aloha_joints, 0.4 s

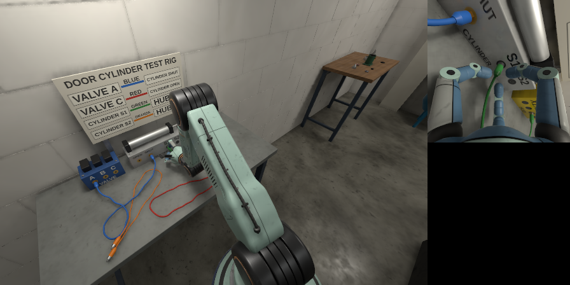R joints 25 51 115 -12 -62 64, 590 -247 49, 91 -25 -35, -6 -88 47, 27, tips 0 -22 133, 19 11 133, -18 11 132. Torso joints 305. Base. Camera 19 143 704, 44 -59 -68, -80 -59 0
[0.443, 0.885, 2.015, -0.206, -1.075, 1.122, 0.19, 0.000, -0.022, 0.133, 0.019, 0.011, 0.133, -0.018, 0.011, 0.132, 0.305, 0.000, 0.000, 0.000]

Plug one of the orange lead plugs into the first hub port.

[0.477, 0.770, 2.147, -0.304, -1.081, 1.143, 0.19, 0.000, -0.021, 0.133, 0.018, 0.010, 0.133, -0.019, 0.011, 0.133, 0.305, 0.000, 0.000, 0.000]
